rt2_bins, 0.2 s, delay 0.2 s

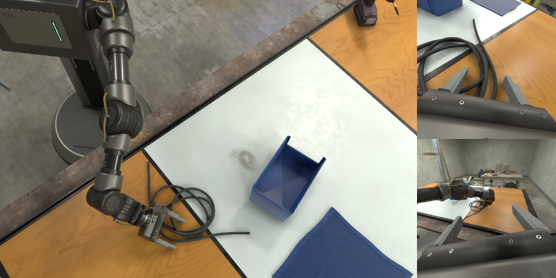R 442 -12 364, 46 87 -17, 88 -42 21, 110. L 691 545 45, 17 80 -57, 98 -20 0, 80. Camera 955 630 1312, -44 -1 -90, -11 99 4

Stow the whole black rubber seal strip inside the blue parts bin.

0 128 128 128 128 128 128 0 128 128 128 128 128 128 219
